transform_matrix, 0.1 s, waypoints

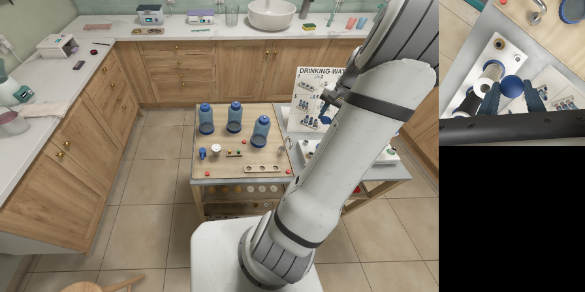R 465 -314 207, 0 1 -100, 79 61 1, 36. Base. Camera -2 143 703, 60 -6 -80, -10 -100 0
matrix: -0.612 0.791 0.000 0.465 0.791 0.612 0.011 -0.314 0.009 0.007 -1.000 0.207; gripper: 0.036
base: 0.000 0.000 0.000

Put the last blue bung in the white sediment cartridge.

matrix: -0.612 0.791 -0.001 0.435 0.791 0.612 0.007 -0.359 0.006 0.003 -1.000 0.203; gripper: 0.027
base: 0.000 0.000 -0.001
